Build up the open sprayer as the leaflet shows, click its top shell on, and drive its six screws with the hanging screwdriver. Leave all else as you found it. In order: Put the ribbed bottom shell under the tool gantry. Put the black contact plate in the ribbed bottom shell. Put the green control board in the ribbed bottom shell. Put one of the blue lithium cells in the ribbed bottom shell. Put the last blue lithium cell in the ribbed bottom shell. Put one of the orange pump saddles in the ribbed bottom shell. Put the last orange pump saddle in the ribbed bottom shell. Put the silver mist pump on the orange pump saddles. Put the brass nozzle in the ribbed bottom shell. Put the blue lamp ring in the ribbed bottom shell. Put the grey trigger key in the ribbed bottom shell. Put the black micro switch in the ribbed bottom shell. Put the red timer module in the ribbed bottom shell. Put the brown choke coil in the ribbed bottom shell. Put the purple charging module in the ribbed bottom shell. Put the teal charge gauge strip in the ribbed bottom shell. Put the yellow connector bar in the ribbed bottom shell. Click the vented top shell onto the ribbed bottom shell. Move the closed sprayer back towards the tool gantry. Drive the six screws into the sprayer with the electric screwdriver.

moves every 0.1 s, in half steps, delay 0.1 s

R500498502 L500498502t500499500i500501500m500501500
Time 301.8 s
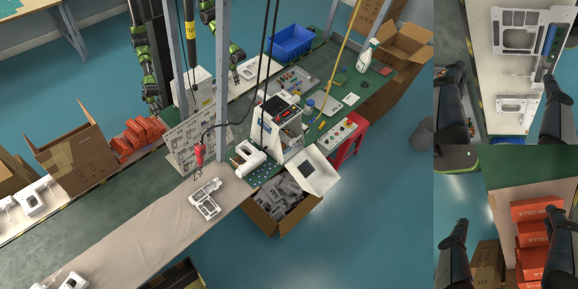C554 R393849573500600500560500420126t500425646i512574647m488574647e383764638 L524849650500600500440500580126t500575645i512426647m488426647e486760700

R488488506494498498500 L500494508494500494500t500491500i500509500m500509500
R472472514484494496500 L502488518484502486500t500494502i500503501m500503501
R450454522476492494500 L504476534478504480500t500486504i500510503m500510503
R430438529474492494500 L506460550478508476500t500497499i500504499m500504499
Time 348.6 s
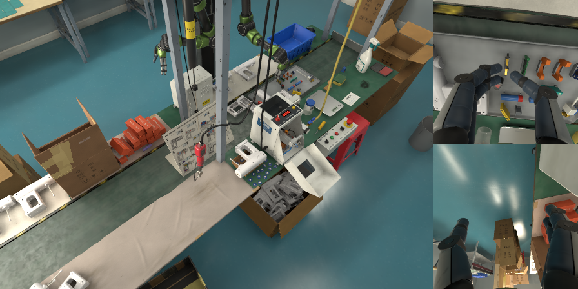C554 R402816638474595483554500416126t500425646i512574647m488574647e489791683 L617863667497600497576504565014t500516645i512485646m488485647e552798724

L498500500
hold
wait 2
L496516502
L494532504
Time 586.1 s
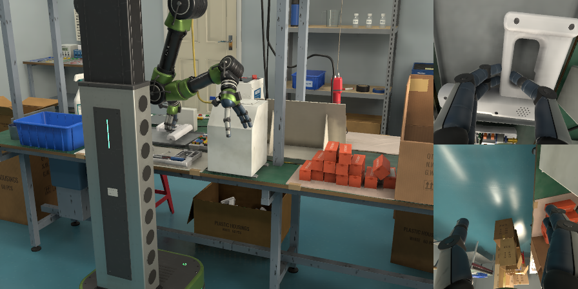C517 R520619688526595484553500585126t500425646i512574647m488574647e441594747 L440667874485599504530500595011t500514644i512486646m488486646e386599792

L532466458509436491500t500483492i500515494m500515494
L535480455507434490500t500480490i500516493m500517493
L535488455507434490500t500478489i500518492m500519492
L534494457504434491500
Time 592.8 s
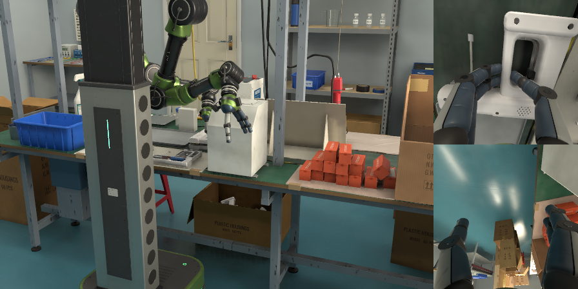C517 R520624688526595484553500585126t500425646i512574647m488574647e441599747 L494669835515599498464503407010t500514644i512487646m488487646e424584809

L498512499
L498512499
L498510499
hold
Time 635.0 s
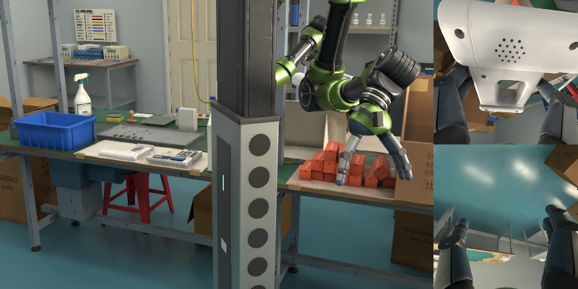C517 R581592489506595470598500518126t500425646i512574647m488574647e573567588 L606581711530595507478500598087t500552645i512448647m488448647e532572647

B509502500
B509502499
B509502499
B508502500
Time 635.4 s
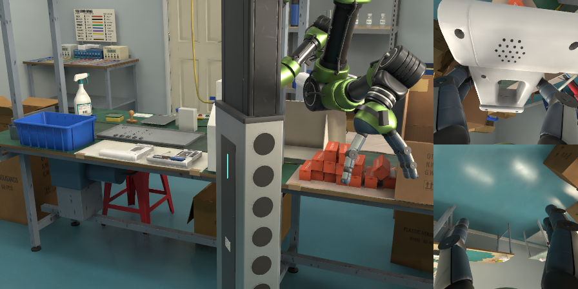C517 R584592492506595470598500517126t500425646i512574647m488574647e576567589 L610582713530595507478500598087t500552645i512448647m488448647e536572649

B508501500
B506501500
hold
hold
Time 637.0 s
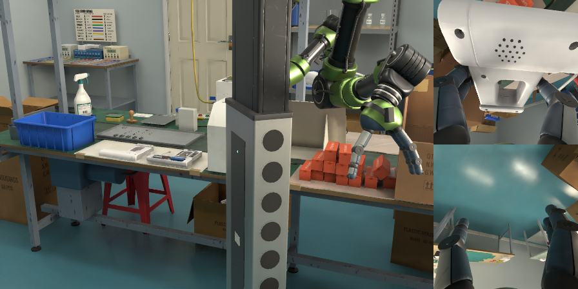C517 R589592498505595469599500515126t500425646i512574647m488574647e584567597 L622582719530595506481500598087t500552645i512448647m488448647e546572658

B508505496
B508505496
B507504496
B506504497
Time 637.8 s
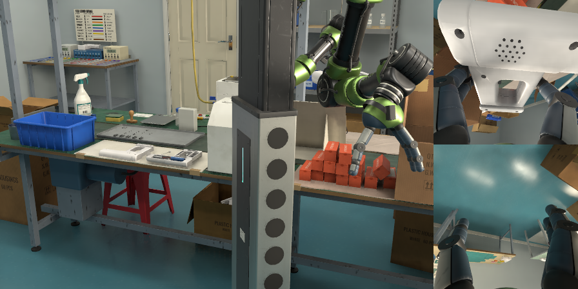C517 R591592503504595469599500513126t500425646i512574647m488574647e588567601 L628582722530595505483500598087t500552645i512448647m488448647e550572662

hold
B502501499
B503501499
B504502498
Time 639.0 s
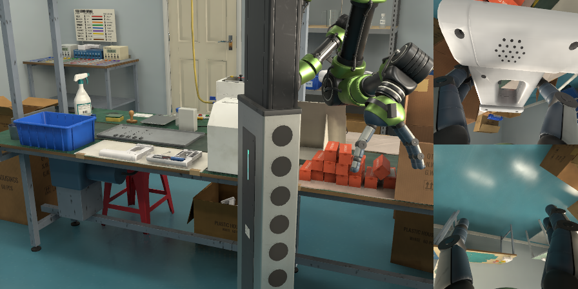C517 R594592507504595469599500511126t500425646i512574647m488574647e592567605 L635582726530595505485500599087t500552645i512448647m488448647e556572668

B508505495
B508505496
B508505496
B507504497
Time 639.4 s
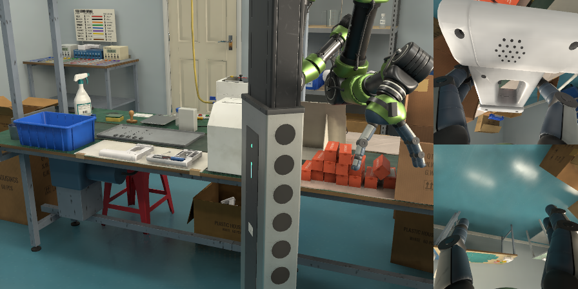C517 R595592510503595469600500509126t500425646i512574647m488574647e595567608 L640582728530595504486500599087t500552645i512448647m488448647e560572671

B505503497
B504503498
B503502498
B502501499
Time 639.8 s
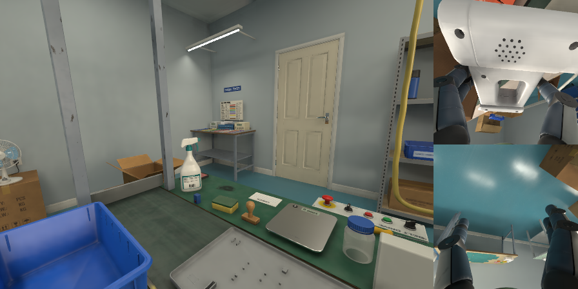C511 R586509000492595470597500474126t500425646i512574647m488574647e620485000 L703500096530595494521500598087t500552645i512448647m488448647e609490070

hold
B501501499
B502501499
B503502498
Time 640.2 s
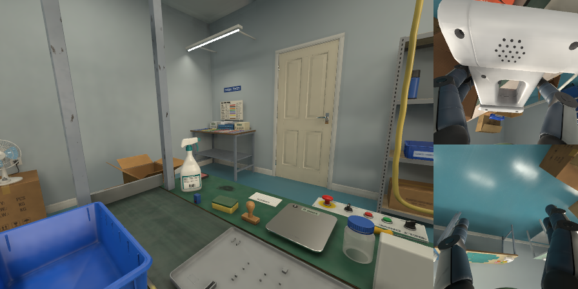C511 R586510000492595470597500474126t500425646i512574647m488574647e620485000 L703499096530595494521500598087t500552645i512448647m488448647e609490070

B505503498
B506504497
B507504497
B507504496
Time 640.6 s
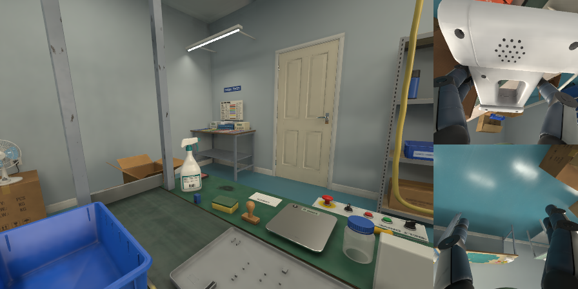C511 R587509000492595470596500473126t500425646i512574647m488574647e623485000 L706500097530595493522500597087t500552645i512448647m488448647e612490072

B508505496
B508505495
B509505495
B509506495
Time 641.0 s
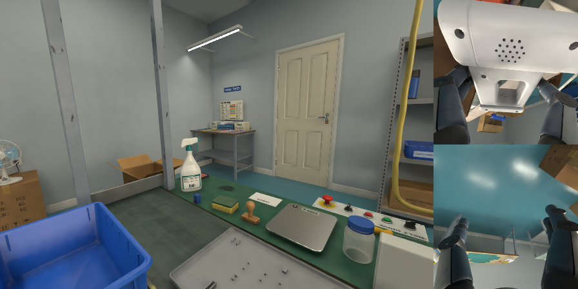C511 R590509000492595470596500472126t500425646i512574647m488574647e626485002 L711499097530595493524500597087t500552645i512448647m488448647e617490073

B509506496
B508505496
B508505496
B507505496
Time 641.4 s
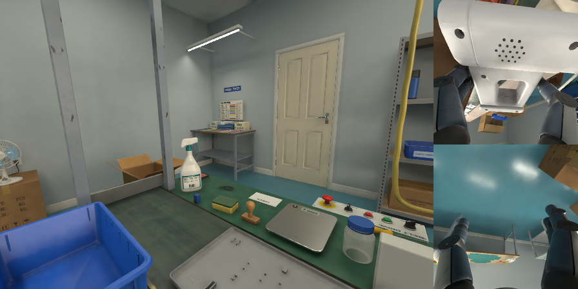C511 R592509000491595470596500471126t500425646i512574647m488574647e629485003 L716500097530595492525500597087t500552645i512448647m488448647e620490074

B506504497
B505503497
B504502498
B503502498
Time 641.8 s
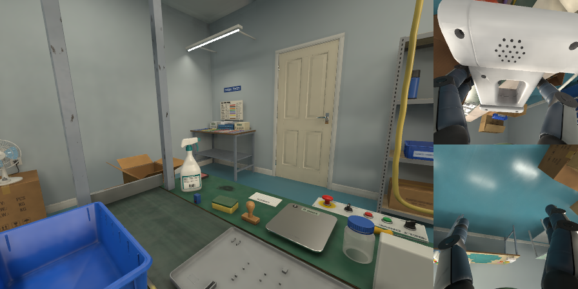C511 R594509000491595470595500470126t500425646i512574647m488574647e632485004 L719500098530595492526500597087t500552645i512448647m488448647e624490076

hold
hold
B501500500
B502501499
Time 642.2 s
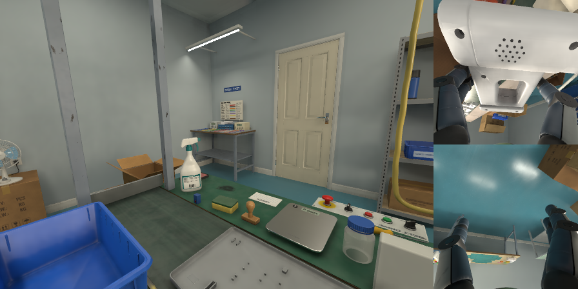C511 R594509000491595470595500470126t500425646i512574647m488574647e633485004 L720500098530595492526500597087t500552645i512448647m488448647e625490076

B504502498
B505503497
B506504497
B507505497
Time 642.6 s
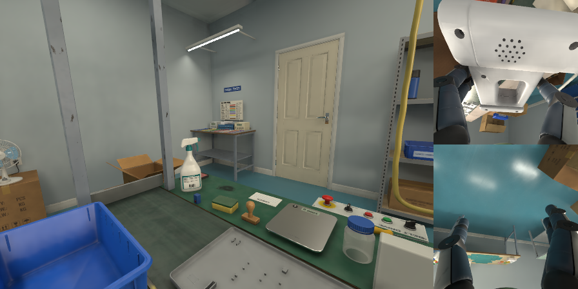C511 R595510000491595471595500469126t500425646i512574647m488574647e634485005 L722499097530595492527500596087t500552645i512448647m488448647e627490076

B508505496
B508505495
B508505495
B509506496
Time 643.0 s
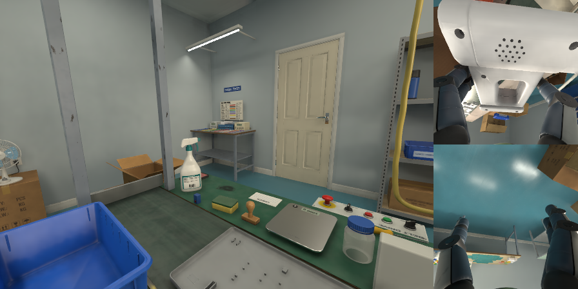C511 R598509000490595471595500468126t500425646i512574647m488574647e638485006 L727500098529595491528500596087t500552645i512448647m488448647e632490078

B509506496
B509505495
B508505495
B507505496
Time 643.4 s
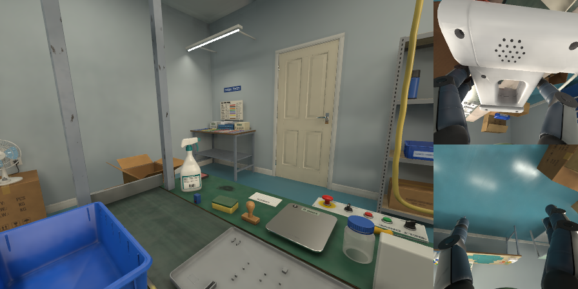C511 R600509000490595471594500466126t500425646i512574647m488574647e641485008 L732500098529595491529500596087t500552645i512448647m488448647e636490079

B506504497
B506503497
B505503498
B504502498
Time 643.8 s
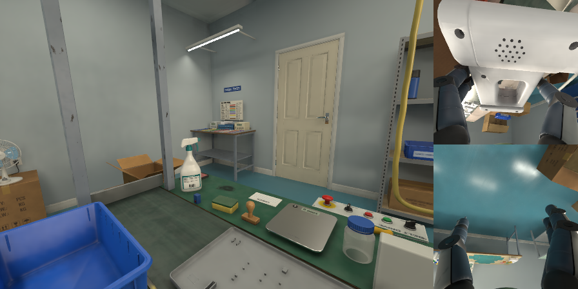C511 R602509000490595471594500466126t500425646i512574647m488574647e644485009 L736500098529595491530500595087t500552645i512448647m488448647e639490080

hold
B501501499
hold
B503502499
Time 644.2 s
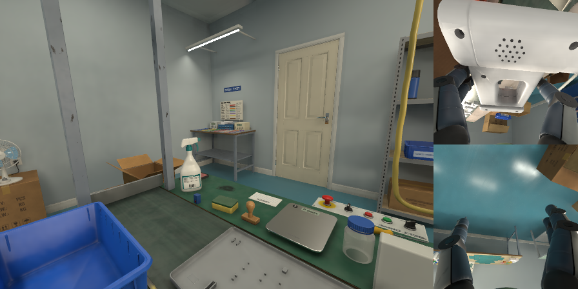C511 R603509000489595471594500465126t500425646i512574647m488574647e645485009 L737500098529595491530500595087t500552645i512448647m488448647e641490081

B505503498
B506504497
B507505496
B508505495
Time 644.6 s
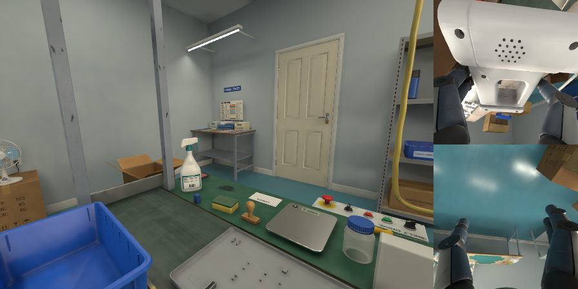C511 R604509000489595471594500465126t500425646i512574647m488574647e647485010 L739499098529595491531500595087t500552645i512448647m488448647e643490081

Li500523497m500525499 B508505495
B508505496
B507504497
B505503498
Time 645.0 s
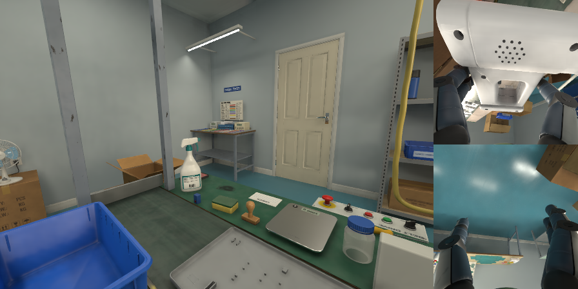C511 R607509000489595471593500463126t500425646i512574647m488574647e651485011 L745500098529595490532500595087t500552645i512448646m488448647e648490083

B503502498
hold
hold
hold
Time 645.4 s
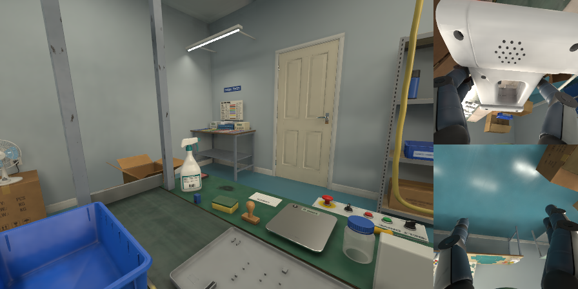C511 R607509000489595471593500463126t500425646i512574647m488574647e652485011 L746500098529595490533500595087t500552645i512448646m488448647e649490083

R496506500 L496502500
R498518500e500518500 L498514500e500518500
R500534500e500536500 L498532500e502536500
R500552500e500550502 L500550500e500550500
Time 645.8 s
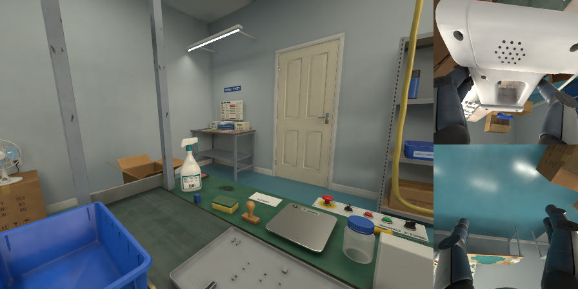C511 R607512000489595471593500463126t500425646i512574647m488574647e652487011 L746502098529595490533500595087t500552645i512448646m488448647e649492083

R500560500e500550504 L500558500e496552500
R498560500e502550504 L498556500e496550500
R498554500e500550502 L496552500e498550500
R498550500e500550500 L496548500e500550500
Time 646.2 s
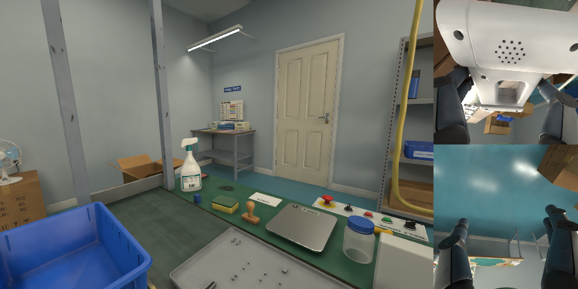C511 R607522000489595471593500463126t500425646i512574647m488574647e652494012 L746512098529595490533500594087t500552645i512448646m488448647e648499083

R498550500e500550500 L498548500e502550500
R498544500e500552498 L498540500e506552501
R498530500e499544494 L500526500e512544501
hold
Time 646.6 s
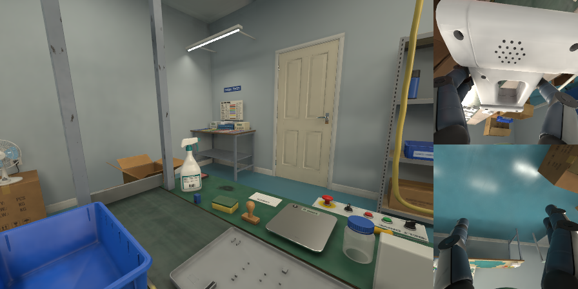C511 R607530000489595471593500463126t500425646i512574647m488574647e652505011 L746520098529595490533500595087t500552645i512448646m488448647e649510083

hold
hold
R498500500
L496498500
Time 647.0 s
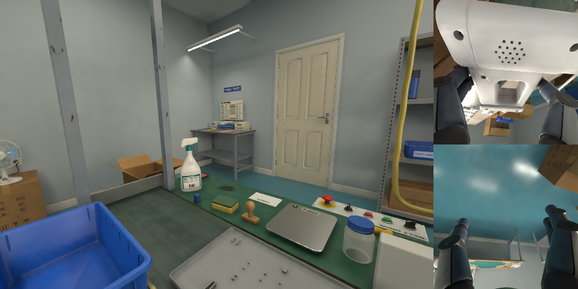C511 R607531000489595471593500463126t500425646i512574647m488574647e652506011 L746521098529595490533500595087t500552645i512448646m488448647e649511083

hold
hold
L515514512500492502500
L532534524500482502500
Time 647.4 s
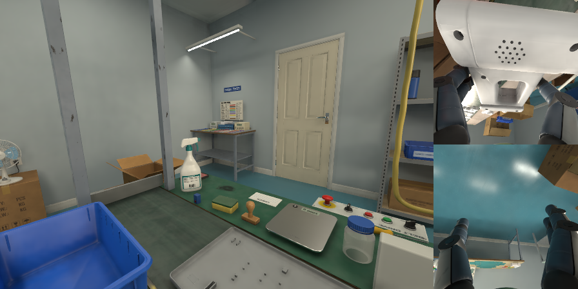C511 R607531000489595471593500463126t500425646i512574647m488574647e652506011 L746521098529595490532500595087t500552645i512448646m488448647e650511083

L550556536498472504500
L561570545498466504500
L565578551498464504500
L564580555498462504500
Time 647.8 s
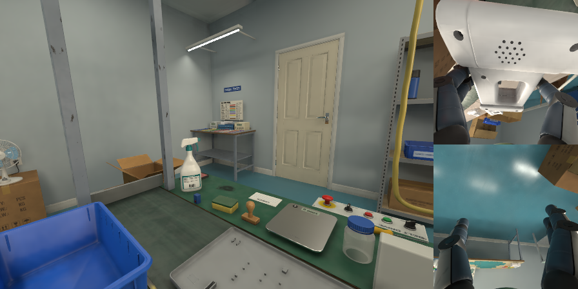C511 R607531000489595471593500463126t500425646i512574647m488574647e652506011 L757533105528596493514503599087t500552645i512448646m488448647e659512083

L562580557500460504500
L562578559500460504500
L562578561500462502500
L562576561500462502500
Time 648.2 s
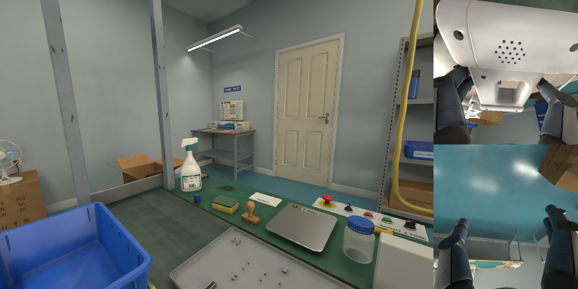C511 R607531000489595471593500463126t500425646i512574647m488574647e652506011 L767546114527596498493504600087t500552645i512448646m488448647e669513084

L562576561502462502500
L561574563502462502500
L561574565502462500500
L559572565504464500500
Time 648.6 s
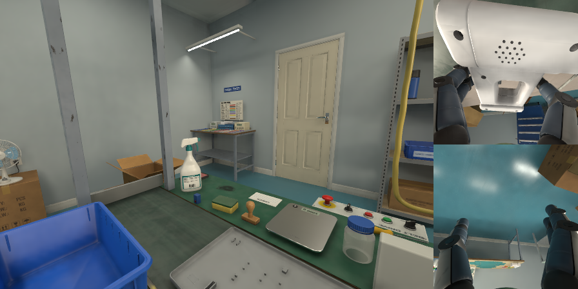C511 R607531000489595471593500463126t500425646i512574647m488574647e652506011 L778560125526597503470505595087t500552645i512448646m488448647e683512087

L555568564504464498500
L549564564504466498500
L539560565504466498500
L529558566506468501500
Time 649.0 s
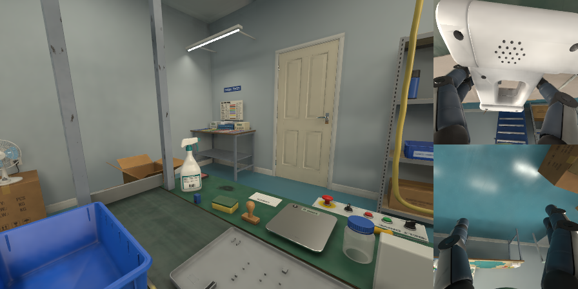C511 R607531000489595471593500463126t500425646i512574647m488574647e652506011 L789575139525596511448503585087t500552645i512448646m488448647e703506094

L513554566506468501500
L501552564506468501500
L487544559504470502500
L478536552504474502500
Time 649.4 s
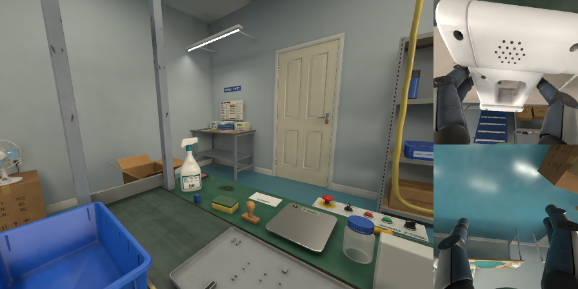C511 R607531000489595471593500463126t500425646i512574647m488574647e652506011 L791584149522596518434501575087t500552645i512448646m488448647e712501098

L469522543
L464510536
L462502532
L462500530
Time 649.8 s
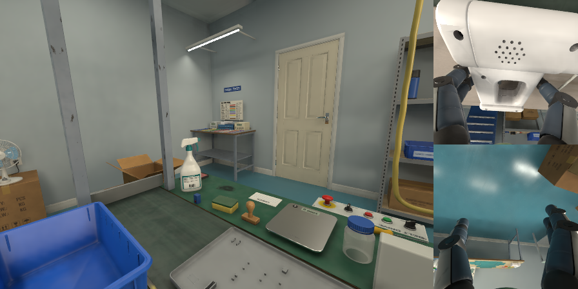C511 R607530000489595471593500463126t500425646i512574647m488574647e652506011 L786589157520596521428500569087t500552645i512448646m488448647e717498103

L465500528
L467498529
L467498527
L469498525
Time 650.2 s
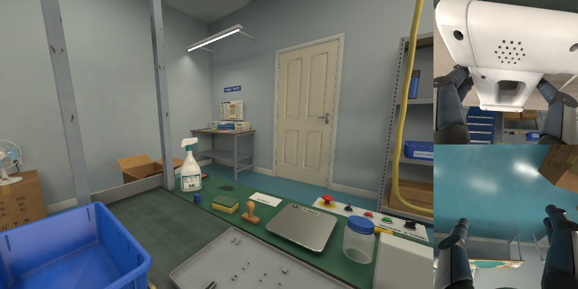C511 R607531000489595471593500463126t500425646i512574647m488574647e652506011 L781590162520596521428500569087t500552645i512448646m488448647e712500104

L471498523
L472500521
L474498521
L476500517
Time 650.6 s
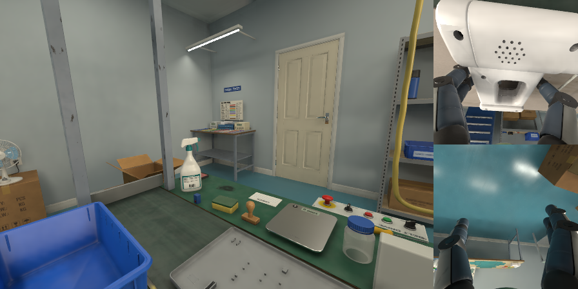C511 R607531000489595471593500463126t500425646i512574647m488574647e652506011 L775590167520596521428500569087t500552645i512448646m488448647e708502105

L483504512500498502500
L491508505
hold
hold
